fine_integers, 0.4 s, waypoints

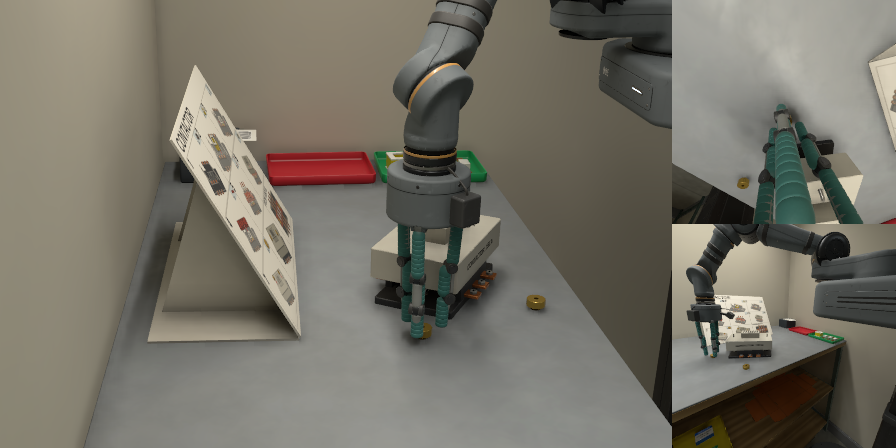R 509 359 879, 0 1 -100, 99 11 0, 36. Base. Camera 722 1446 1427, -9 -93 -36, -100 9 1
50900,35857,87871,-20961,-23340,-43,3561,0,0,0

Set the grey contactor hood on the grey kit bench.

50791,35819,88766,-20956,-23345,-10,3559,0,1,0
